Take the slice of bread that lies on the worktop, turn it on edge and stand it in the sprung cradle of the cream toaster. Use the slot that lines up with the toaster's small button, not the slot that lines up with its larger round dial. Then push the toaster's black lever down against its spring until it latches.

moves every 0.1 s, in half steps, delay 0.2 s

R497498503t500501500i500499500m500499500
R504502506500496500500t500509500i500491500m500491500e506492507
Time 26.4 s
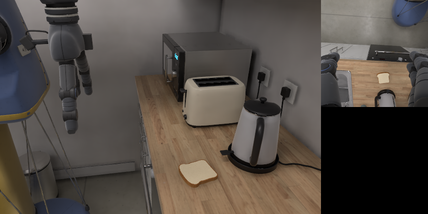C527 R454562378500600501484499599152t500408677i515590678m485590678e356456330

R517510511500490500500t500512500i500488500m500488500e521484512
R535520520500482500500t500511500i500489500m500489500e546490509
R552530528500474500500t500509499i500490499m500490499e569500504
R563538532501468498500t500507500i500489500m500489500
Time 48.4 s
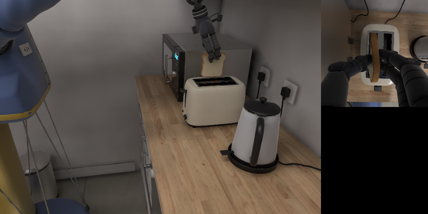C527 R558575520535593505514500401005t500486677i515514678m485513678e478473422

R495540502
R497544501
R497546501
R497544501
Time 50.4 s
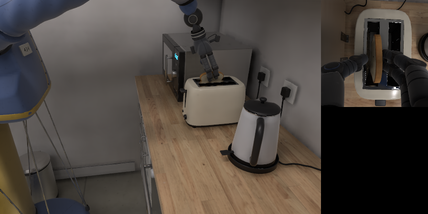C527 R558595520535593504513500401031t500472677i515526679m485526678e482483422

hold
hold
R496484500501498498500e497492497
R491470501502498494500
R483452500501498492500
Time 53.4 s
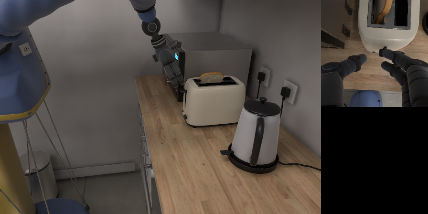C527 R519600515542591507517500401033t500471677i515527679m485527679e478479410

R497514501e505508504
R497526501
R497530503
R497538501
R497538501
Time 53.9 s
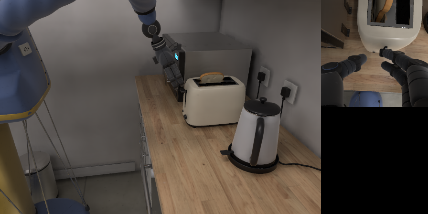C527 R519604515541591507517500401033t500471677i515527679m485527679e480481412

R497542501
R497544503
R497544503
R497544501
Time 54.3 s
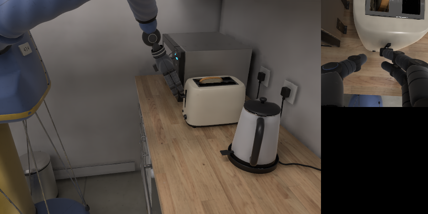C527 R519613515542591507517500401033t500471677i515527678m485527679e482487413

R497536501i500500499e509524503
R497528501
R497512501
hold
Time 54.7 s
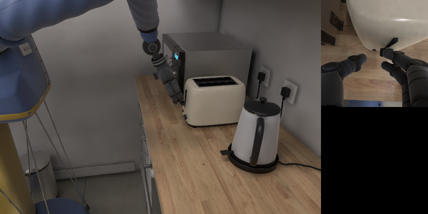C527 R519622515542591507517500401033t500471677i515527678m485527679e485492415

Ri500500501
hold
R497496503t500496500i500504501m500504500
R489488502t500489500i500511500m500511500
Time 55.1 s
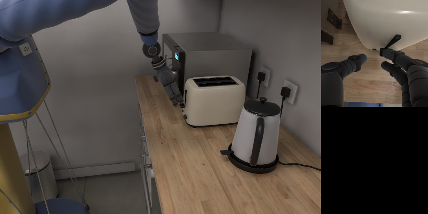C527 R519623515542591507517500401033t500471677i515528678m485527679e485492415

R479476499
R467458496
R457444495
R449430494
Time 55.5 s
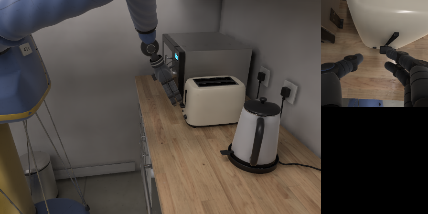C527 R516619515542591507517500401054t500461677i515537678m485537679e483489413

R443424494e473446488
R441418493e468440488
R441416493e465440485
R443418494
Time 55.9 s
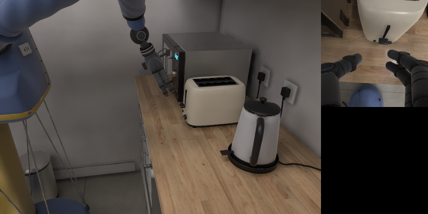C527 R505604513542590508517501401055t500460677i515538678m485538679e477478411

R446422495
R457440495
R469456497
R483476500
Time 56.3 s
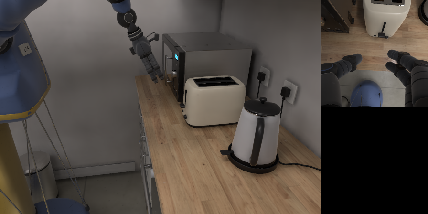C527 R494588511542590508517501401055t500460677i515538678m485538679e470467408

hold
hold
hold
hold
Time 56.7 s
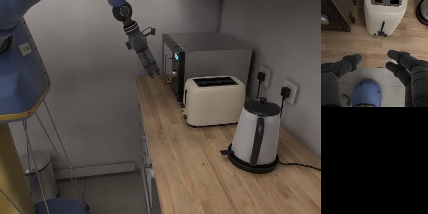C527 R492586511542591507517500401055t500460677i515538678m485538679e469465407

hold
hold
hold
hold
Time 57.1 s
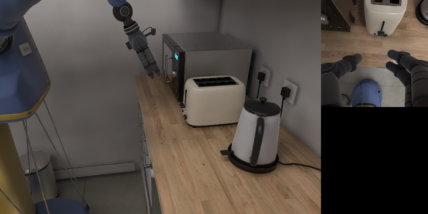C527 R492586511541591507517500401055t500460677i515538678m485538679e469465407

hold
hold
hold
hold
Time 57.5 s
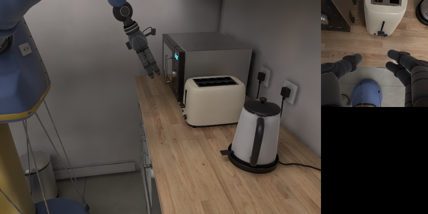C527 R492586511541591507517500401055t500460677i515538678m485538679e469465407

done
